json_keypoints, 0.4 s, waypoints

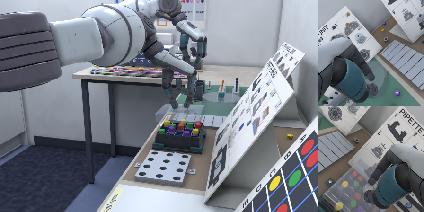R 741 338 130, 7 -6 -100, 97 23 6, 4, tips 21 41 153, 24 77 155, 9 55 79. L 722 675 200, -1 0 -100, -97 25 1, 1, tips 21 -42 153, 24 -73 155, 9 -55 93. Camera 906 -564 407, -24 92 -30, 97 25 0
{"right": {"points": [732.0, 344.6, 249.8, 729.0, 335.1, 129.6, 752.4, 340.7, 131.0], "thumb": [21.0, 41.4, 153.1], "index": [23.6, 76.5, 154.7], "middle": [9.0, 55.4, 78.6]}, "left": {"points": [723.3, 675.9, 320.5, 712.2, 678.1, 200.6, 732.5, 672.7, 200.4], "thumb": [21.4, -42.5, 152.7], "index": [24.0, -73.0, 154.7], "middle": [8.9, -54.6, 93.2]}}

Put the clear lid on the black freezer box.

{"right": {"points": [733.2, 344.8, 232.2, 732.9, 336.8, 112.0, 752.3, 341.5, 113.3], "thumb": [23.0, 52.4, 150.1], "index": [25.6, 65.5, 151.7], "middle": [9.0, 55.4, 78.5]}, "left": {"points": [723.8, 674.4, 321.0, 712.8, 676.6, 201.1, 732.8, 671.3, 200.9], "thumb": [21.4, -42.2, 152.7], "index": [23.5, -73.0, 154.6], "middle": [8.9, -54.7, 93.3]}}
